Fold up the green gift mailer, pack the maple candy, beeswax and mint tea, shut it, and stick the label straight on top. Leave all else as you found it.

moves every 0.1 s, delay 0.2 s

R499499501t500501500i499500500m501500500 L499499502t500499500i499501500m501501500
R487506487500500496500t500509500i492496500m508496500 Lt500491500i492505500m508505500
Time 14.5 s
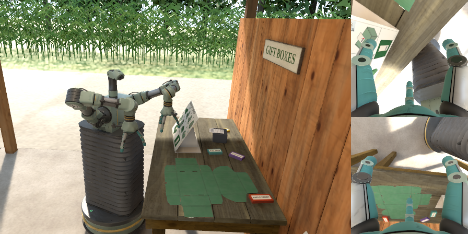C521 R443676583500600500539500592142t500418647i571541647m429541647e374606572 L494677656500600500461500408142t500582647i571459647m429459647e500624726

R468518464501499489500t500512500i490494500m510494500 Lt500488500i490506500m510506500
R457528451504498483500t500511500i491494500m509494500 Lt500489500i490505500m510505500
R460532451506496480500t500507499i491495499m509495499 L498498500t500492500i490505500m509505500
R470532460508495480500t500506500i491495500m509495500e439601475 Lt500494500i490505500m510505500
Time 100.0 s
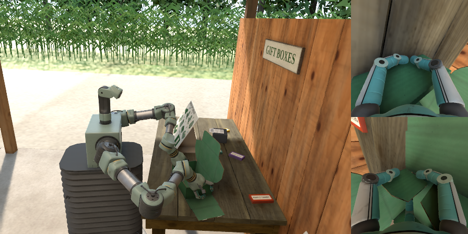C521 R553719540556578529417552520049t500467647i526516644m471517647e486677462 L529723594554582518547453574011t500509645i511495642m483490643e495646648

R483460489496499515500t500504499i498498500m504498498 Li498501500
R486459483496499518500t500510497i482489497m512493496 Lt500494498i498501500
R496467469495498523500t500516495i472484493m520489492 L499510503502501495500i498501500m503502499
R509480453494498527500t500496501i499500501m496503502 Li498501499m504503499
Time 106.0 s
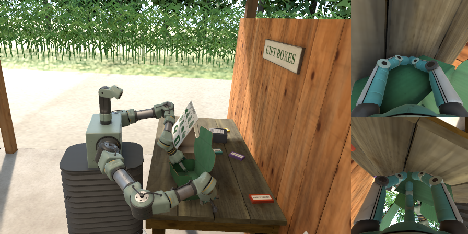C521 R554712514518579559403507521022t500486647i512507647m477516652e477674454 L527724597556582508557454568005t500505646i507496643m484492643e493647657

R501482474m490513498 L501505495
R500476472m498502499
R499473473m505494499
R499479480m515484498
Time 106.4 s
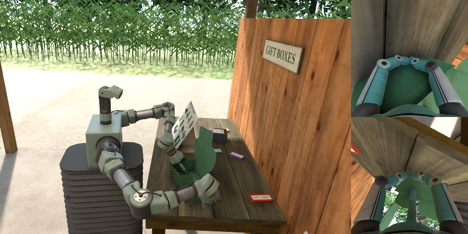C521 R554708506518579558402507520036t500486647i512507647m464533652e477672453 L527724596557582509557453568005t500505646i507495643m483492643e493647655

Rm520479496
Rm517482496
hold
Rm505495498
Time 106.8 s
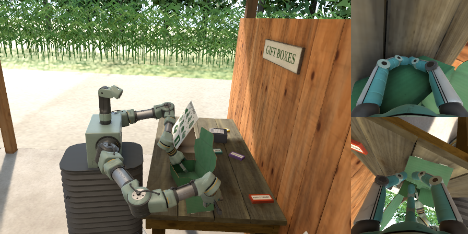C521 R554703501518579558402508520020t500486647i512507647m480515650e476670452 L527724596556582510556453568005t500505646i507495643m484492643e493647654

hold
hold
hold
R500499500
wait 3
R499494514496500498500
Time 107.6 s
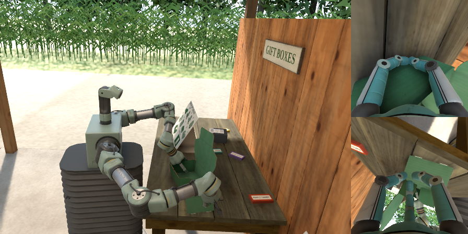C521 R555703501518579558402508520013t500486647i512507647m487508647e476670452 L527724596556582510556453568005t500505646i507495643m484492643e493647654

R497490527493500497500
R496486538490500496500
R495485542489500495500
R495486542489499495500
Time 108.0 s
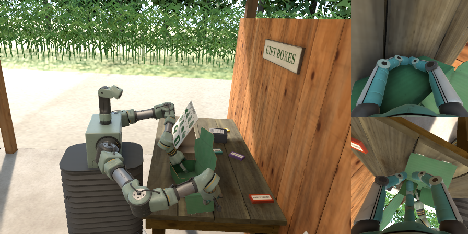C521 R554701507520582554403511520013t500486647i512507647m487508647e477669453 L527724596556582510556453568005t500505646i507495643m484492643e493647654

R495487541490499495500
R496493537492499497500
R497500532494500498500 L500506500
R497507526 L500507499
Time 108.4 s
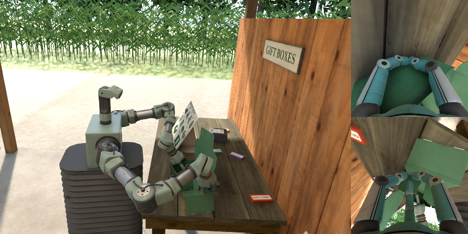C521 R552697519525586544403519517013t500486647i512507647m487508647e482667456 L527724596556582510556453568005t500505646i507495643m484492643e493647654

R497510522 L501507498
R493510519500500501500 L501508497
R490508518500500502500 L501509496
R486506518500500503500
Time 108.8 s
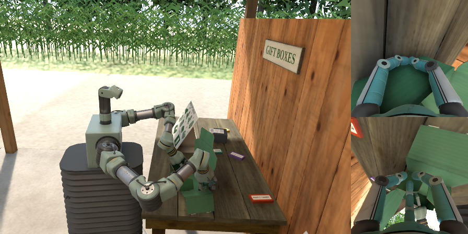C521 R551699526525587542404520517013t500486647i512507647m487508647e484667458 L528724596556582510556453568005t500505646i507495643m484492643e494647654

R485506518500500504500
R486505519501500504500
R487504519501500504500
R489504521502500502500
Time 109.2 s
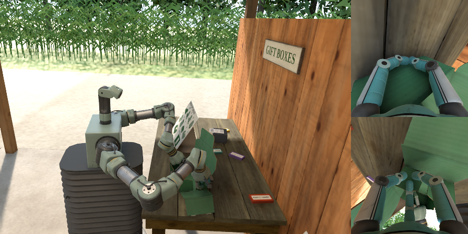C521 R547702532523588542403517517013t500486647i512507647m487508647e485668459 L528724595555583510556454568005t500505646i507496643m484493643e494647653

R491504522501499499500
R495504523500499497500
R498503524498500495500
R501503524497501494500
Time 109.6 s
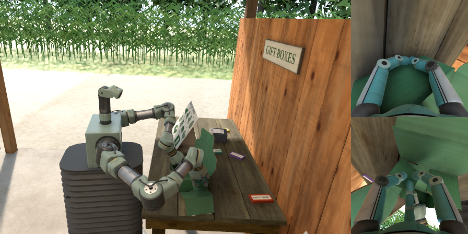C521 R543703539522588543403516517013t500486647i512507647m487507647e487669461 L528724595555583510556454568005t500505646i507496643m484493643e494647653

R503503524495502493500
R506502523495502493500
R508501520495502494500
R507500514496502495500
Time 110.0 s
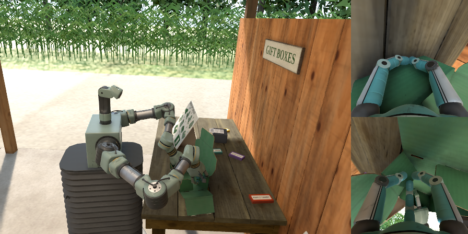C521 R544705545527588539404522517013t500486647i512507647m488507647e490670464 L528724595555583510556454568005t500505646i507496643m484493643e494647653

R503499506498501498500
R496496491502499503500t500499500
R490491477506498507500
R490483467507498510500
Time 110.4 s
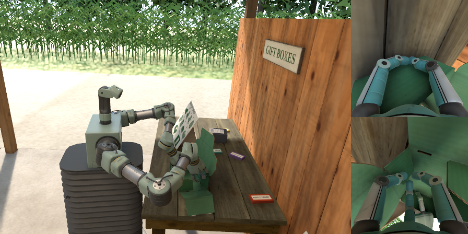C521 R545705549532588536405527518012t500486647i512507647m488507647e494670468 L528724595555583510556454569005t500505646i507496643m484493643e494647653

R493475465506498509500
R498466470504499507500
R499463473
R492470468500500502500
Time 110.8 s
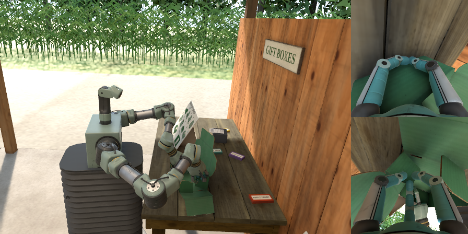C521 R543698539522588542403516517013t500485647i512507647m488507647e488667462 L528724595555583510556454568005t500505646i507496643m484493643e494647653

R484480459
R476490450
R474495449
R480498462
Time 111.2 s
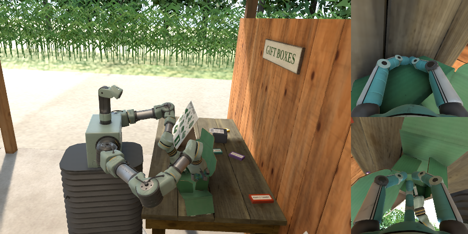C521 R540691529521588542403515517013t500485647i512507647m488507647e484663458 L528724595555583510556454568005t500505646i507496643m484493643e494647653

hold
hold
hold
hold
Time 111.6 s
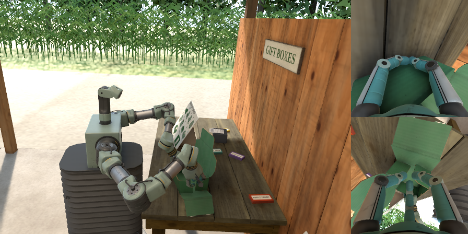C521 R535690518521588542403515517013t500485647i512507647m488507647e473663450 L528724595555583510556454568005t500505646i507496643m484493643e494647653

R494507506500501501500
R487515511500502502500
R482523515500503504500
R481525516500503504500
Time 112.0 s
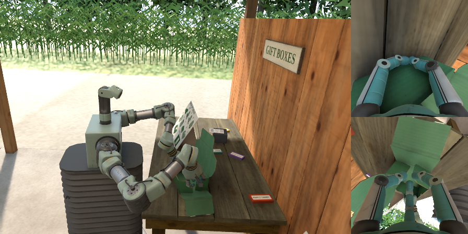C521 R534692519520589542403514518013t500485647i512507647m488507647e473663450 L528724595555583510556454568005t500505646i507496643m484493643e494647653

R485526513500503504500e498504499
R490525510
R497521511500501503500
R501516513500501504500
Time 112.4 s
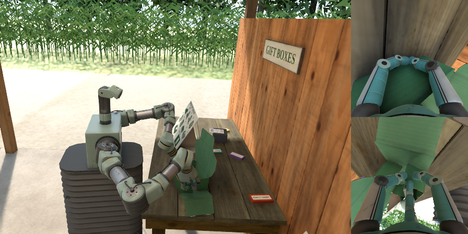C521 R528700523518589541403510521013t500485647i512507647m488507647e471665449 L528724595555583510556454568005t500505646i507496643m484493643e494647653

R504510518500500505500
R505506522499501506500
R503503524499501507500
R501502526498501509500
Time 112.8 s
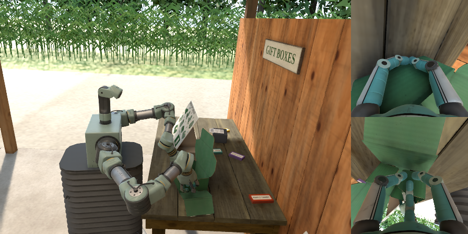C521 R529705527515590541403506522013t500485647i512507647m488507647e474666450 L528724595555583510556454568005t500505646i507496643m484493643e494647653

R497502525497502510500
R493502525496502511500
R490502522494502511500
R489501519494502510500
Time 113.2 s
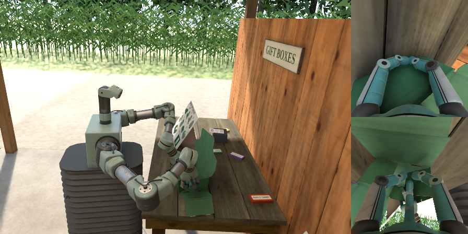C521 R528706535506592538403496523013t500485647i512507647m488507647e484666458 L528724595555583510556454568005t500505646i507496643m484493643e494647653

R492501513495501507500
R496500506497501503500
R503495494502499497500
R508490484506498491500
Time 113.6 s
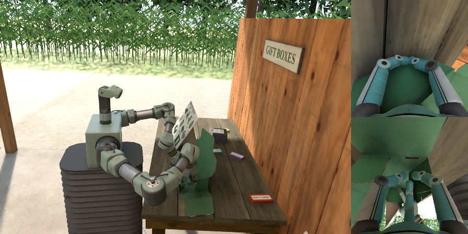C521 R525706540498595532404489525013t500485647i512507647m488507647e489664463 L528724595555583510556454568005t500505646i507496643m484493643e494647653

R509483477508497487500
R506476477506498487500
R502469480504498489500
R500465485502499491500
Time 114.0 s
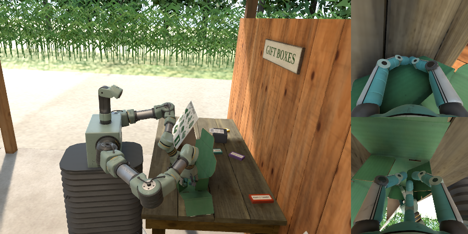C521 R528702534507592539403498523013t500485647i512507647m487507647e483665457 L528724595555583510556454568005t500505646i507496643m484493643e494647653

R499472491
hold
hold
R500498500
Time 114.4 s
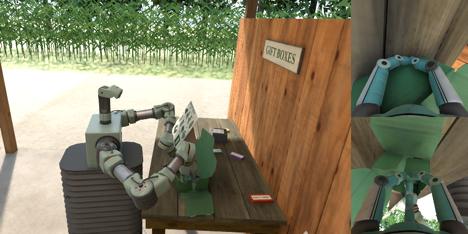C521 R528693530514590541403505522013t500485647i512507647m488507647e479662454 L528724595555583510556454568005t500505646i507496643m484493643e494647653

hold
hold
hold
R497499487500500499500t500492500i507504500m493504500 L501506499500500498500t500493496i498501499m504501499
R495499474501501497500t500484500i515509500m486508500 L501504498t500503498i504498501m501499501
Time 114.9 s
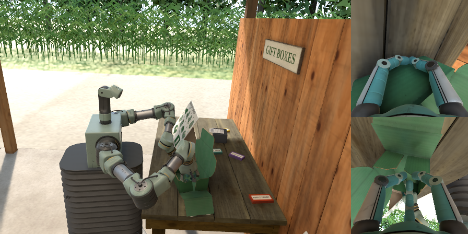C521 R528693530514590541403505522013t500485647i512507647m488507647e479662454 L528724595555583510556454568005t500505646i507496643m484493643e494647653

R492499462501501496500t500484500i515509500m485508500 L500501497499500498500t500512500i510494504m497497503
R491498458501501496500m490506500 L500499497t500516500i512492504m496496503
R491499457501501496500 L500496497499500497500t500515501i513491505m495495504
R491499458501502496500 L500495499t500510501i512489505m496495503
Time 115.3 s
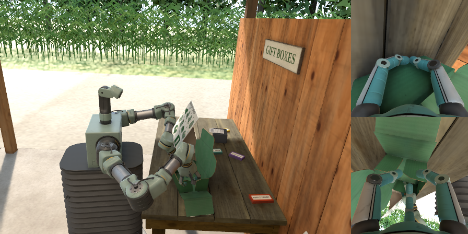C521 R527693522516590541403507523043t500470647i526515647m475514647e470662448 L528723594555583509557455569012t500513646i511496643m483492644e494647653

R490501459501502495500 L499494499499500498500t500503500i512488504
R488504460501502495500 L498493499499500499500t500499500i511488504
R486510461501501494500 L498492499498500500500i510489504
R485514463501500494500 L498491499i504494502m503502499
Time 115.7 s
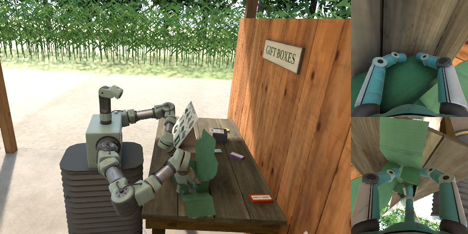C521 R525694509521588542404511525049t500467647i528517647m472516647e458662442 L528722593557582508556454569031t500525647i519492645m478486648e494646653

R483519465501500493500 L499491499498500500500t500496498i495502498m508506496
R484520468501500493500 L499491499t500495498i491505497m510507496
R487515477 Lt500497499i494504498m506504498
L499495500
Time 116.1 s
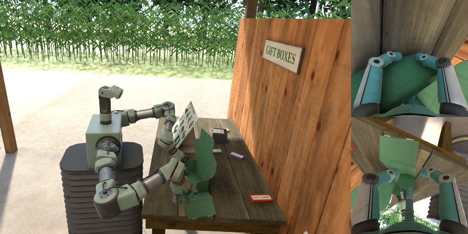C521 R521698497527586544405517525050t500467647i528517647m472516647e443660437 L528720592557582507556455570030t500523646i521488646m480488647e493645654

hold
R499500500 Li498500500m503502499
R499500501500500500500 Li499500500m502502499
Lt500501500i500499500m501502499
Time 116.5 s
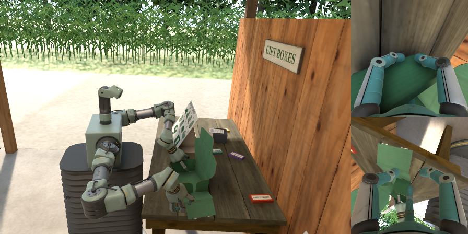C521 R519701492530584544405520525050t500467647i528517647m472516647e438659437 L528718592557582506556455570026t500521646i518490646m482489646e493644654

Li500499500
R499498501 Lm500501500
hold
hold
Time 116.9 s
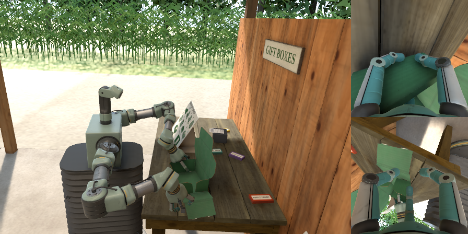C521 R519702492530584544405520525050t500467647i528517647m472516647e438659437 L528718592557582506556455570027t500522646i519490646m481489646e493644654

L498498501m502502499
hold
Lt500499500
hold
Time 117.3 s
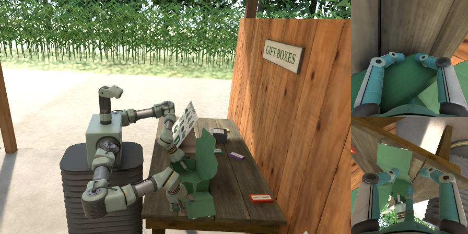C521 R519702492530584544405520525050t500467647i528517647m472516647e438659437 L528718592557582506556455570028t500522646i519490646m480489647e493644654

hold
Lt500494498i493503498m508505496
Lt500486494i483508492m518511490
Lt500480490i475513485m526516483
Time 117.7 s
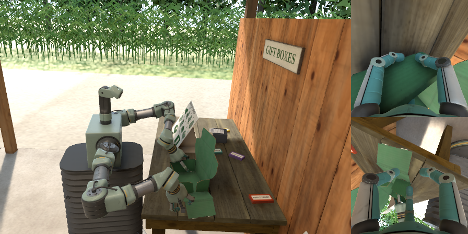C521 R519702492530584544405520525050t500467647i528517647m472516647e438659437 L528718592557582506556455570028t500522646i519490646m480489647e493644654

Lt500483491i478511486m523514484
Lt500487493i483506490m522513485
Li486502494m523515485
Li486501494m522516484
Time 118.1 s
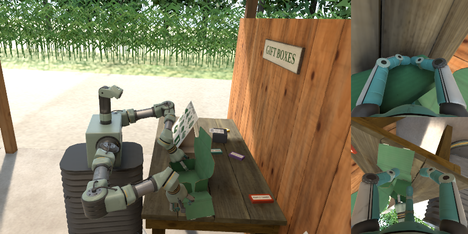C521 R519702492530584544405520525050t500467647i528517647m472516647e438659437 L528718592557582506556455570005t500511641i507500640m488493643e493644654

hold
Li485500493m522517483
hold
hold
Li485498493m522518482
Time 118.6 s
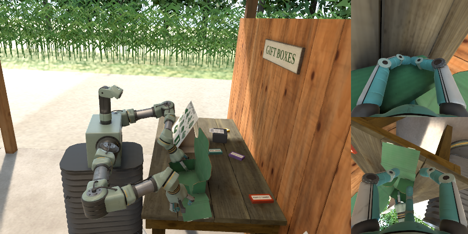C521 R519702492530584544405520525050t500467647i528517647m472516647e438659437 L528718592557582506556455570005t500510642i507500641m489493644e493644654

hold
hold
Li485497493m523519481
hold
Li485496493m523520480
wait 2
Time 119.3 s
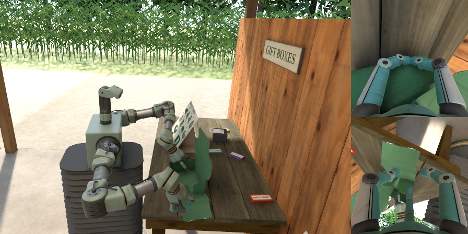C521 R519702492530584544405520525050t500467647i528517647m472516647e438659437 L528718592557582506556455570005t500510642i507500641m488493644e493644654

L498501499501502498500t499488494i485494494m522520481
L498504498502504496500
L498507496503506495500
L498508496504506494500
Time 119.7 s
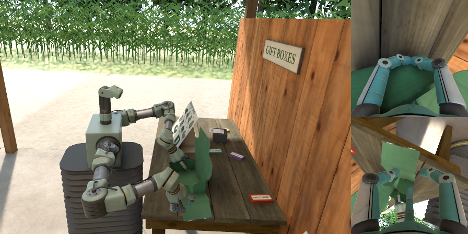C521 R519702492530584544405520525050t500467647i528517647m472516647e438659437 L528718592557582506556455569004t500510642i507500641m488493644e493644654

L498507497503506494500t499489493i485493495m522521481
L498507498503504495500
L498508500503502496500
L498510501503501496500
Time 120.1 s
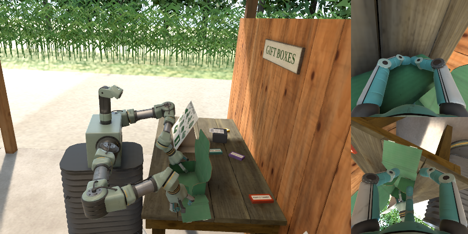C521 R519702492530584544405520525050t500467647i528517647m472516647e438659437 L528720591562578506558449564005t500510643i507499641m487494644e494645651

L498511502502500496500t500488492i484506487m524512483
L498512502502499495500
L498514502502499495500
L497516502503499494500
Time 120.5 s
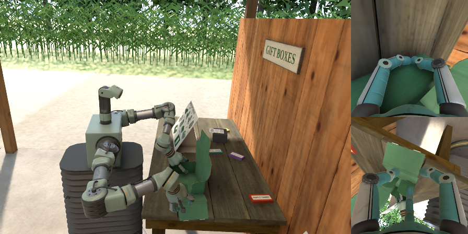C521 R519702492530584544405520525050t500467647i528517647m472516647e438659437 L528722590564577506558447562005t500511643i506500641m487494644e494645650

L497516503
L497516503503499493500
hold
hold
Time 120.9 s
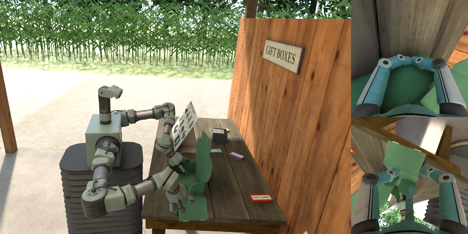C521 R519702492530584544405520525050t500467647i528517647m472516647e438659437 L528722590563578506559448562005t500511642i506501640m488494644e494646650

hold
L497515504
L498517504
L499519504
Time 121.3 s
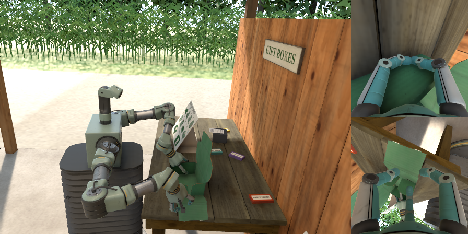C521 R519702492530584544405520525050t500467647i528517647m472516647e438659437 L528723590562579506559449562005t500511642i506501640m488494644e494646650

L499520504
L500522504
L501523504
hold
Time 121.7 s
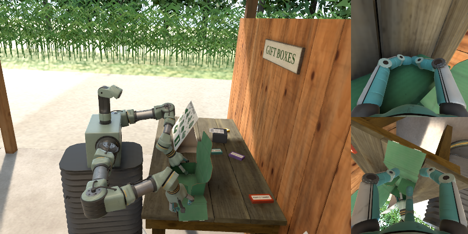C521 R519701492530584544405520525050t500467647i528517647m472516647e438659437 L528723590562579506559449562005t500511642i506501640m488494644e494647650

hold
L500524505
hold
hold
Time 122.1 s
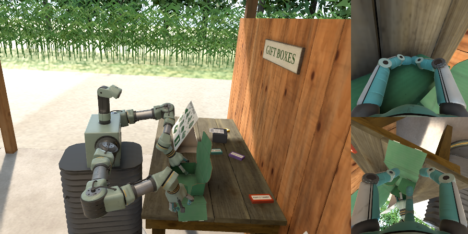C521 R519701492530584544405520525050t500467647i528517647m472516647e439659437 L528723590562578505560449562005t500511642i506501640m488494644e494647650

L500523507506498491500t500488494i485504491m522512486
L500523508508498491500t500490495i487502493m520511488
L500523509510498491500t500491496i489502494m518510489
L500523511510498491500t500492496i490501495m517509490e503502471
L500522512510498491500t500493496i491501495e503503473
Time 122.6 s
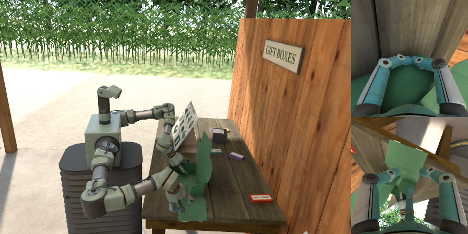C521 R519702492530584544405520525050t500467647i528517647m472516647e439659437 L528723590562578507560448561005t500511643i506501640m488494644e494647650

L500522513510497491500m517509490e503503472
L500522513509497491500t500494497i492501496m517509491
L500522512m517508491
Li493500496m516508491
